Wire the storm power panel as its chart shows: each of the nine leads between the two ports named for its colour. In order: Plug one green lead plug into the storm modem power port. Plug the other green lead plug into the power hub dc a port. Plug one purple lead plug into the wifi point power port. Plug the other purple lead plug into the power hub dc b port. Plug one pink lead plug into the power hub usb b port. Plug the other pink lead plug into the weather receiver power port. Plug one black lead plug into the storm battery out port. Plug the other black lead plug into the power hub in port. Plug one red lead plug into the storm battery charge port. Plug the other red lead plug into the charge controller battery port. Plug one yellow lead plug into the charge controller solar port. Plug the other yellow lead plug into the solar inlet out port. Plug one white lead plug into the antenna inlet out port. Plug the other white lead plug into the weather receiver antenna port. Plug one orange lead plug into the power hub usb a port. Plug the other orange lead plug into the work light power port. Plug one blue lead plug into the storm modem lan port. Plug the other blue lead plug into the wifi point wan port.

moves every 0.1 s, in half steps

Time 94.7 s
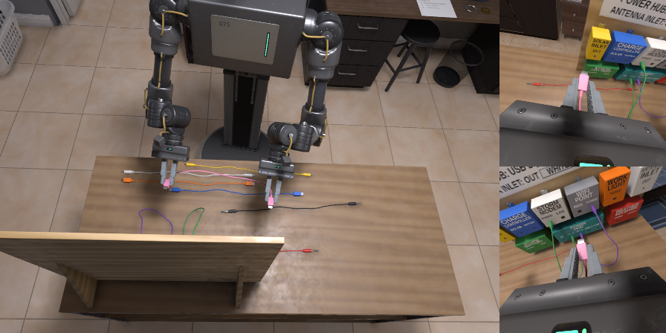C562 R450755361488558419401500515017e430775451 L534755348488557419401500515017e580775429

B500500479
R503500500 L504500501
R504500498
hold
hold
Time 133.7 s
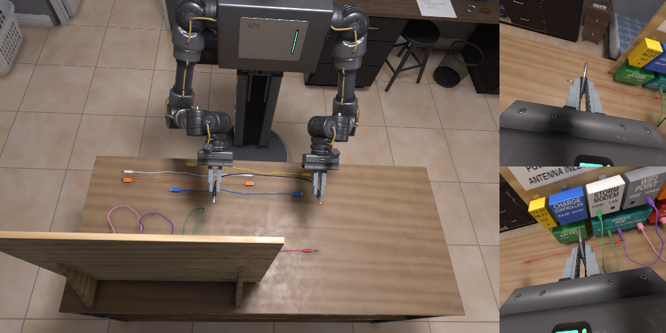C562 R490754355500557418400500501012e452773441 L575754355500557418400500499012e614773441

hold
hold
hold
hold
hold
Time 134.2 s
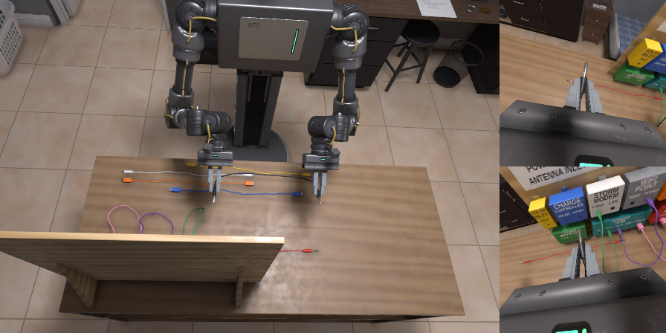C562 R490754355500557418400500501012e451773441 L575754355500557418400500499012e614773441

R501516493 L493504499
R502534483503498500500 L484508496500502500500
R496560466507494501500 L471514493500504500500
R491584457509492502500 L459522492500506500500
R475594456511494502500 L454522491500508500500
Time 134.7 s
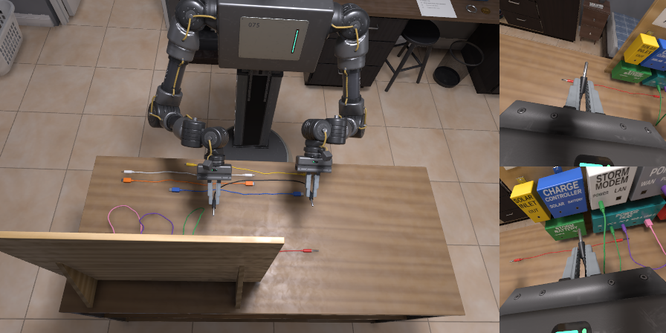C562 R489769347501561421400498498012e438767436 L568758354498557418400500502012e619769436

R461600456513496501500e437464489 L450526490501508501500
R460596461514498499500e456472492 L451524491501508501500
R456586460511498499500e474480493 L456522492500508500500
R464582459511500499500e491490492 L460522493500508500500
R470570462508502500500 L467520492
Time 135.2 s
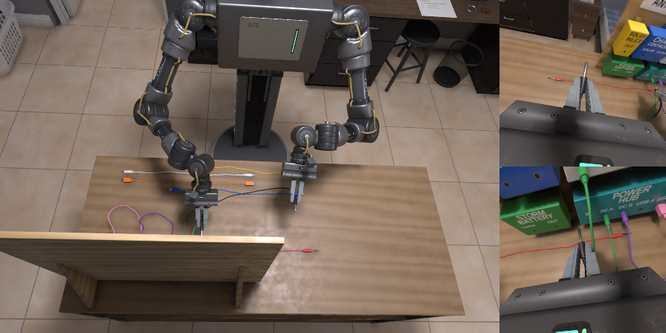C562 R478793336502570428400499496012e428760434 L557764351493557418400500508012e625759425

R477558466507504498500 L470516494501504501500
R484546470506504500500 L476512497501504501500
R492536473504504498500 L480510498501504501500
R496526478 L487506496
R496518483501502499500 L491506498500502500500
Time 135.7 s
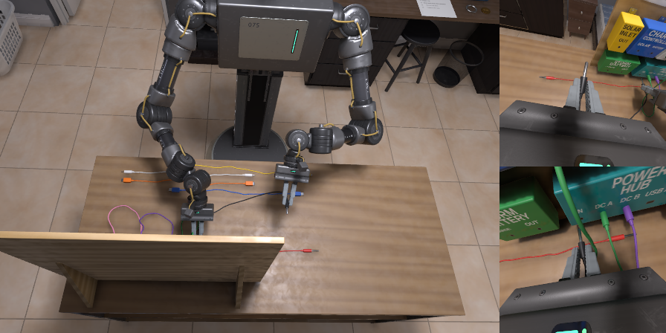C562 R475804328500573431400500499012e431759430 L551767350491557419401499511012e625754420

R498514490 L493504499
R500508494
R500502497
L499500501
hold
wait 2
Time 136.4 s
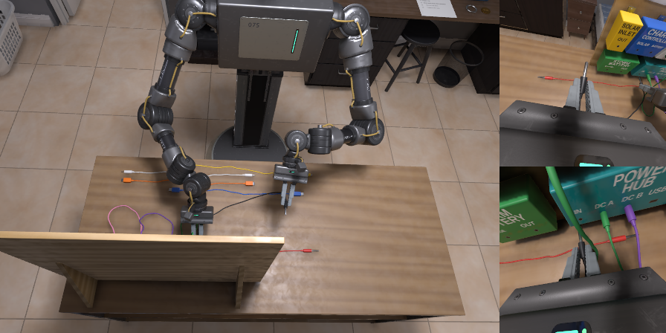C562 R475805327500573431400500500012e433759429 L550767350490557419401500511012e625753418

R495500493
R492500485501500501500
R493498480
R495498479
R495498482
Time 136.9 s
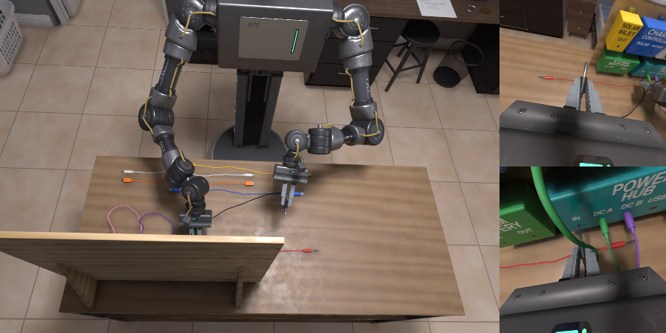C562 R474805323500573432400500500012e434757426 L550767350490557419401500511012e625753418

R498498485
R501498482
R500500473
R499500472
R500500470
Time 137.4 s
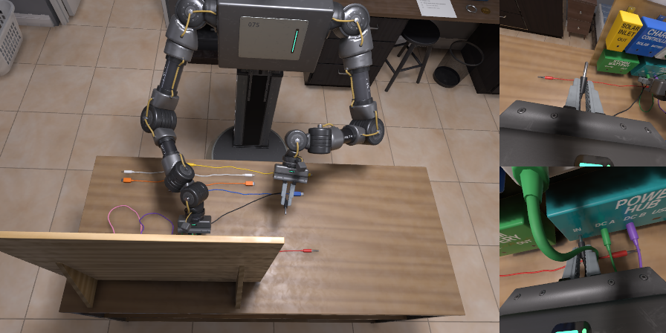C562 R473805318500573432400500500012e437755422 L550767350490557419401500511012e625753418

R500500470
R498500466
R500500470
R499500477
hold
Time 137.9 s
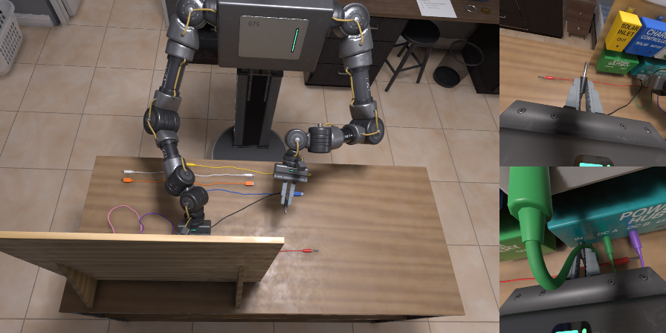C562 R473805315500574433400499500012e440753419 L550767351490557418401500512012e625753418

hold
R499500477
hold
R499500480496502499500
R499500489
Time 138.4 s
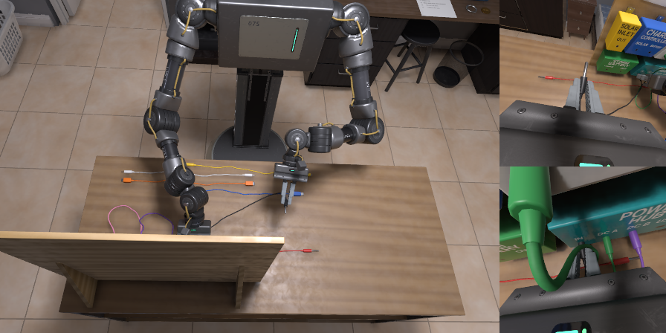C562 R473805315500574433400499500012e440753419 L550767351490557418401500512012e625753418

R500500497
R500500503
R500500506e490498502
hold
hold
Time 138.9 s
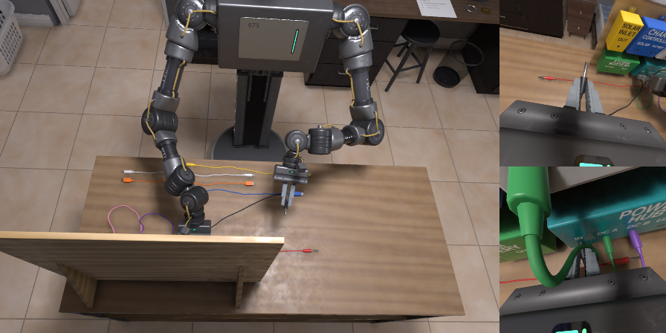C562 R473805315500573432400500500012e438754420 L550767350490557419401500511012e625753418

hold
R500500506500500500514
hold
hold
hold
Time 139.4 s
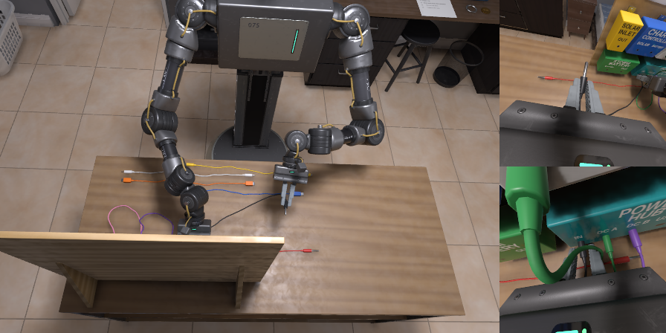C562 R473805315500573432400500500026e438754420 L550767350490557419401500511012e625753418

hold
hold
R500494506
R498482517497500500500
R497464536493500499500
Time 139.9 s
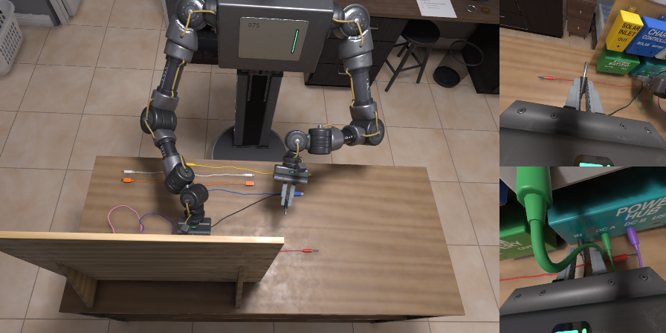C562 R473804316500573432400500500026e436755422 L550767350490557419401500512012e625753418

R498444555490502499500
R506434571487504499500
R516434577487504499500
R529436578489504501500
R538436578490504502500
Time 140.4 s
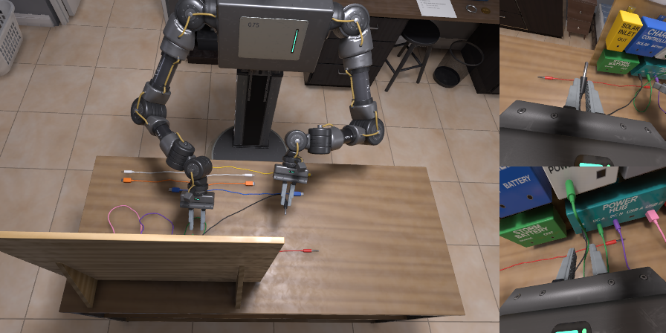C562 R476786335498565424400501503026e426759434 L550767350490557419401500512012e625753418

R544440573492502500500
R548440566492500500500
R545444555492498500500
R537448542493496502500
R530460530496494502500
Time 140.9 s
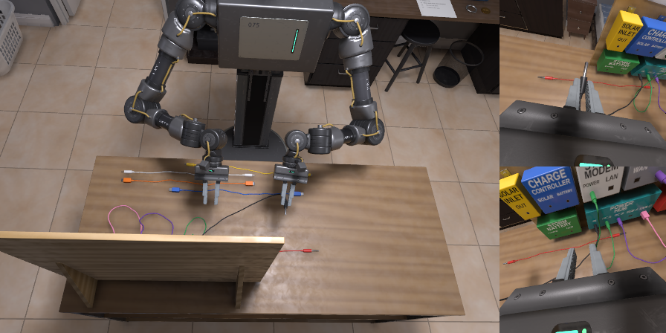C562 R487771352498559419400500503026e422755432 L550767350490557419401500511012e625753418

R519474518497496500500
R510486509497498500500
hold
hold
R500500500
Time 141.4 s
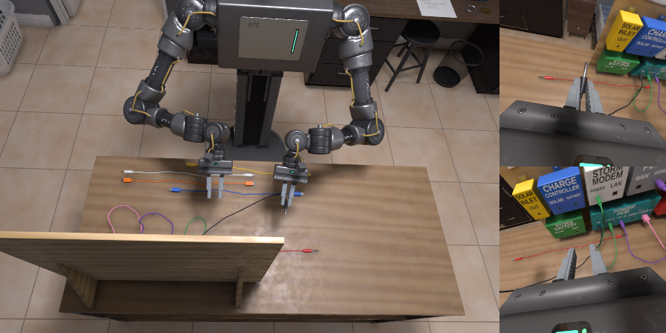C562 R490767354500557418400500500026e422754431 L550767350490557419401500511012e625753418

hold
hold
B500500496
B500500484
B500500467
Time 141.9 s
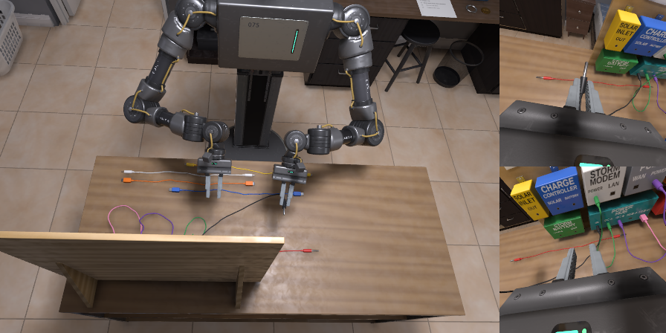C562 R488767355498557418400500502026e421754433 L548767350489557419401499513012e623753417

R496500502 L494498500 B500500451
R493500502 B500500441
B500500436
L499500501 B500500435
B501500441
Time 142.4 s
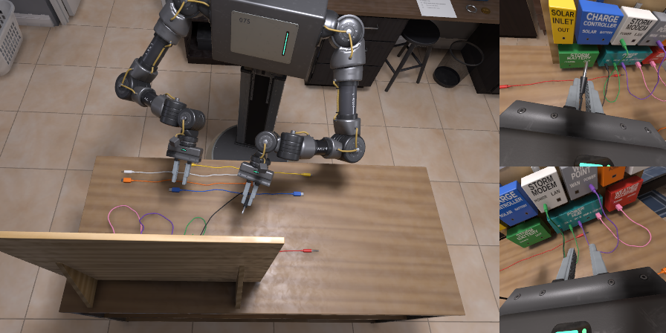C562 R456767369480557420403500524026e408755460 L513767350471557423406500535012e602753399

B501500450
L503500500 B500500463
L503500500 B500500480
R503498500
R506498497 L507500498
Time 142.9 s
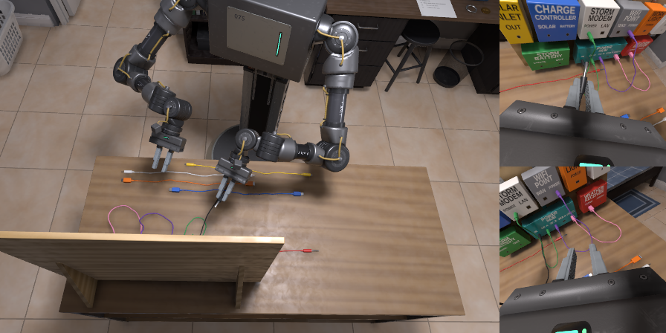C562 R441767379471557423406500535026e404755475 L495767354463557427411500545012e589753391

hold
hold
hold
hold
R501500501
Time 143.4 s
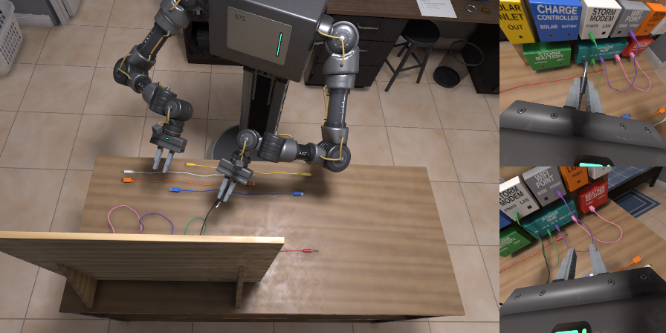C562 R441767378471557423406500535026e404754474 L496767353463557427411500545012e590753391

hold
hold
hold
R500494500 L500514492504496498500
R500488500 L500532479508490497500
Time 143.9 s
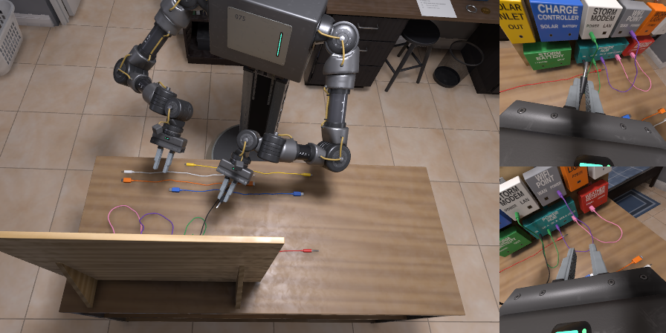C562 R442767378471557423406500535026e405755474 L496768352464558427410500544012e590753392

R501480501 L501558463515480495500
R500474500 L503576449521472492500
R499472501 L503588446525468493500
R499472501 L500584449525468493500
R500474500 L499576453521470495500
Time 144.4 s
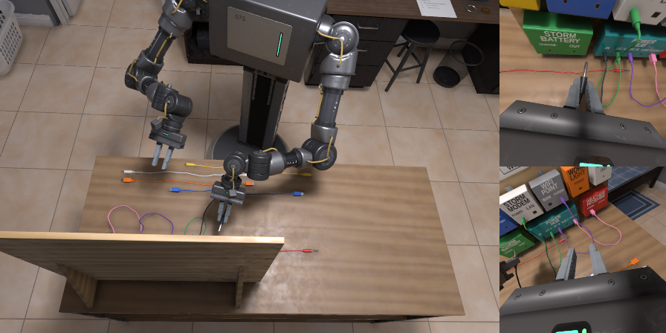C562 R442760379471557423406500535026e413762475 L497788340485574434402499521012e578757395

R500476500 L498566455517474496500
R499480501 L497552459513480498500
R500484500 L498540466510486498500
R500488500 L499532472506490500500
R500492500 L497524476504492501500
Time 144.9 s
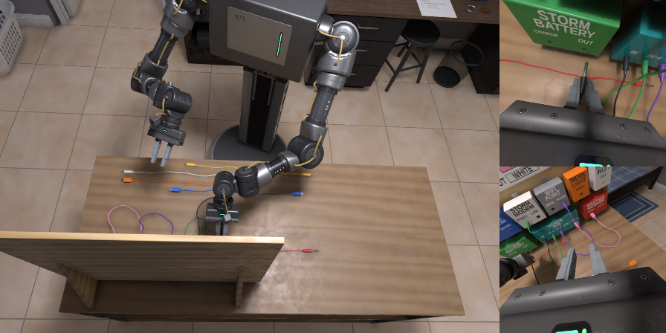C562 R442755379471557423406500535026e417764474 L496802329498581441400500504012e566753394

R500494500 L499516483503494500500
R500494500 L498510490500496500500
L500506494500498500500
L500502497
hold
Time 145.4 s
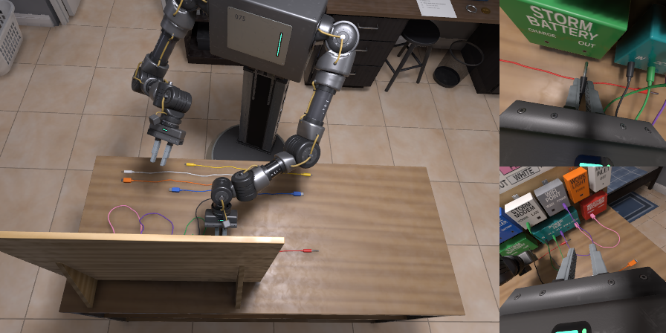C562 R442755379471557423406500535026e418765473 L496805326500582443400500500012e563751394

hold
L504502493
L509502484
L512500481
L509500481e497486489
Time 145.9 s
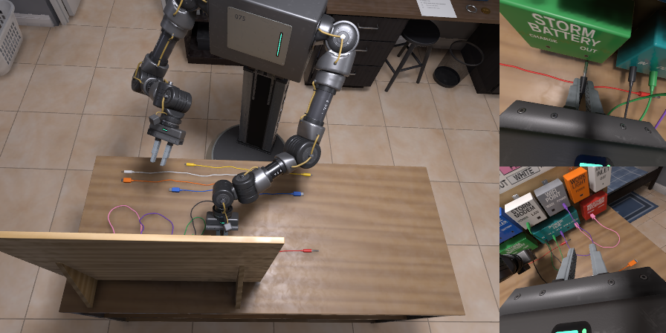C562 R442755379471557423406500535026e418765473 L497805324500582443400500500012e564750393

L505500483
L501498482
L499500480
L500498473500498500500
L500500473
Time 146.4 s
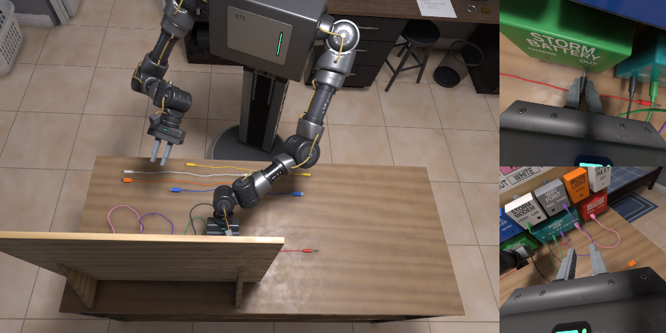C562 R442754379471557423406500535026e418764473 L498806319500582443400500500012e561746391

L499498469
L500502465
L500500462
L500502462
L499502472
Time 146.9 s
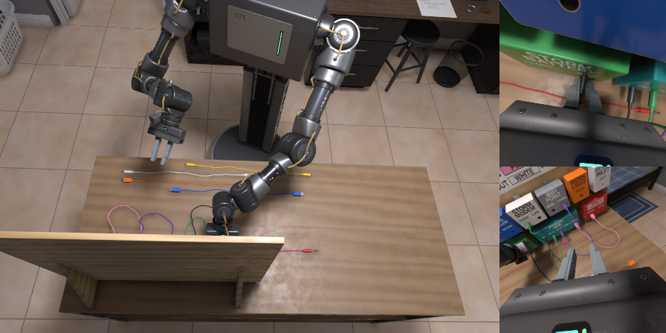C562 R442754379471557423406500535026e418764473 L498805314501583444400500500012e557742389

R500502497
hold
hold
hold
L499502489
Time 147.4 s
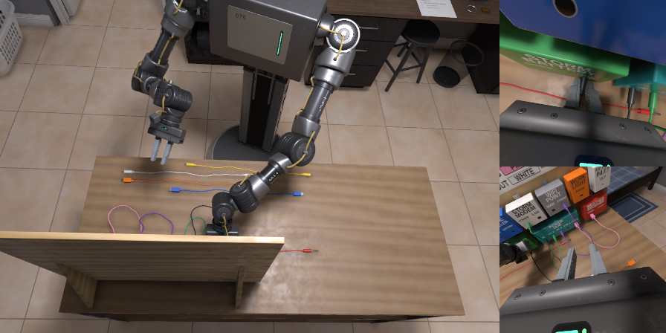C562 R442754379471557423406500535026e418764473 L498805314501583444400501500012e556741389

L500502497
L500500503
L500500506
hold
hold
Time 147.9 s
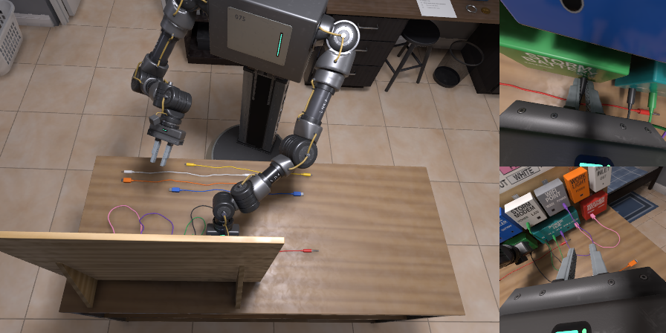C562 R442755378471557423406500535026e418764473 L498805314500582443400500499012e558743389

hold
hold
L499500507500500500514
hold
hold
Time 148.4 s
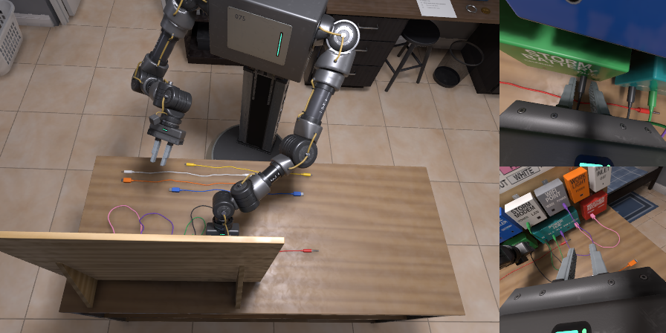C562 R442754379471557423406500535026e418764473 L498805315500582443400500499026e559744390

hold
L501498501
L506486508497502500500
L514470521493502499500
L527444538486504501500
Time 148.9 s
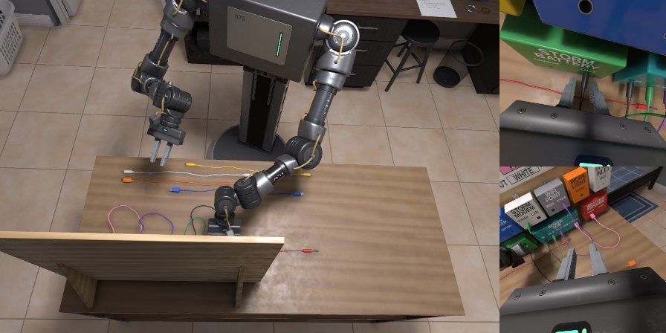C562 R441755379471557423406500535026e418764473 L500800318500580440400500501026e563746390

R501498501 L537422555482508502500
L544412562480512501500
L544410562477514501500
L544410562477516501500
L543412563480518501500
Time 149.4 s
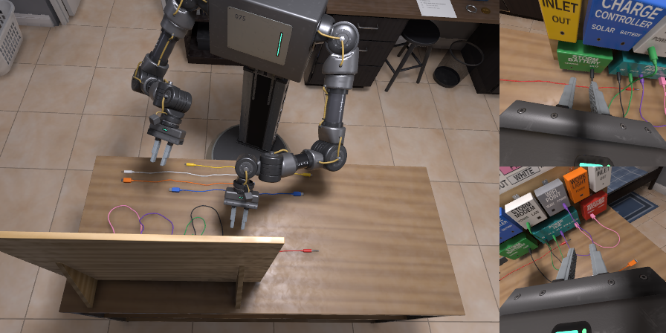C562 R442754379471557423406500535026e418764473 L511777335489566426401499514026e587755393

R500498500 L541412559482520502500e550534535
L539412558485522502500e529550554
L535422548489522501500e501564576
L527438538493518502500e471566585
L520456526496512502500
